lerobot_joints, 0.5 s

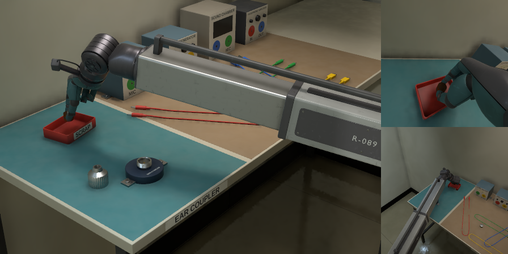R joints 2 97 296 -22 -62 65, 947 -68 53, 27 18 -95, 56 -83 0, 2, tips 15 31 122, 16 64 123, 7 32 70, -8 29 65, -17 31 57. Torso joints 441. Base. Camera 214 1041 695, 31 -83 -47, -94 -35 0
{"j1.pos": 1.6, "j2.pos": 97.2, "j3.pos": 295.5, "j4.pos": -22.3, "j5.pos": -62.4, "j6.pos": 65.1, "grip.pos": 3, "thumb_x.pos": 15.4, "thumb_y.pos": 30.7, "thumb_z.pos": 121.7, "index_x.pos": 15.9, "index_y.pos": 64.0, "index_z.pos": 122.5, "middle_x.pos": 6.8, "middle_y.pos": 32.1, "middle_z.pos": 69.7, "ring_x.pos": -7.7, "ring_y.pos": 28.5, "ring_z.pos": 64.6, "little_x.pos": -16.7, "little_y.pos": 30.7, "little_z.pos": 56.6, "t1.pos": 440.6, "forward.pos": 0.0, "left.pos": 0.0, "turn_left.pos": 0.0}

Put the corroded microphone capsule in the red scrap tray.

{"j1.pos": 1.5, "j2.pos": 95.2, "j3.pos": 294.2, "j4.pos": -22.8, "j5.pos": -60.6, "j6.pos": 66.1, "grip.pos": 0, "thumb_x.pos": 16.2, "thumb_y.pos": 42.0, "thumb_z.pos": 118.0, "index_x.pos": 17.3, "index_y.pos": 54.5, "index_z.pos": 120.7, "middle_x.pos": 6.7, "middle_y.pos": 32.1, "middle_z.pos": 69.4, "ring_x.pos": -8.1, "ring_y.pos": 28.7, "ring_z.pos": 63.9, "little_x.pos": -15.7, "little_y.pos": 31.0, "little_z.pos": 58.1, "t1.pos": 440.6, "forward.pos": 0.1, "left.pos": 0.0, "turn_left.pos": 0.0}
